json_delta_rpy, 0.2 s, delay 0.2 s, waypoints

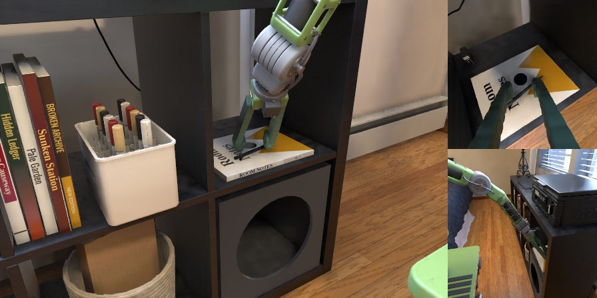R 138 -762 462, -25 -58 -78, -92 40 0, 51. Camera 630 -81 825, -46 -78 -42, -86 52 -2

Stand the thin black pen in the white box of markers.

{"arm": {"position": {"x": -0.1, "y": -1.0, "z": -10.0}, "rotation": {"roll": -0.1, "pitch": 0.0, "yaw": 0.1}}}
